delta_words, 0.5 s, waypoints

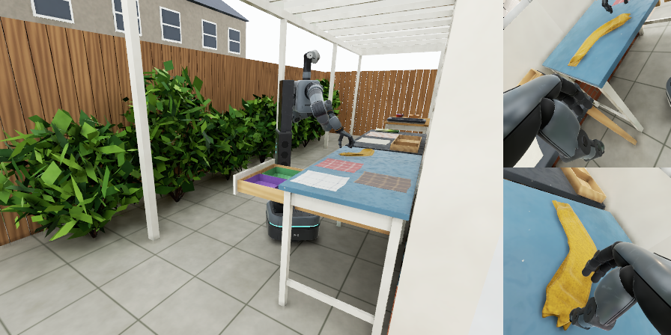R 738 423 2020, 4 100 0, 100 -4 7, 54, tips 17 12 124, 27 82 124, 6 82 124, -16 82 121. L 791 354 2571, -2 100 -1, -47 0 88, 52, tips 17 -13 124, 27 -81 125, 6 -81 124, -16 -81 121. Base. Camera 1297, 0 29 96, 100 -1 0

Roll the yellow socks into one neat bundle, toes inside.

R left 6 down 38 away 4 open 1t500500500i500500500m500500500r500500500 L right 0 open 1t500500500i500500500m500500500r500500500 B500500500
